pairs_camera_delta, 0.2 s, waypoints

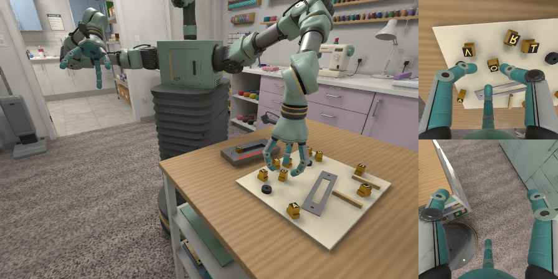R -429 -241 735, 9 95 -29, -92 19 34, 142, tips 0 -82 147, 71 41 147, -71 41 147. L 214 75 578, 1 90 43, 47 -39 80, 47, tips 0 32 147, 27 -16 147, -28 -16 147. Base. Camera 1166, -1 -90 -43

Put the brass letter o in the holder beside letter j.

R: position x=+0 y=+0 z=+0 | L: position x=+0 y=+16 z=+8 rotation rx=-0.1 ry=-0.7 rz=-0.2 thumb thumb_x=+0 thumb_y=+1 thumb_z=+0 index index_x=+0 index_y=+0 index_z=+0 middle middle_x=+0 middle_y=+0 middle_z=+0 | base forward=+0 left=+0 turn_left=+0.0
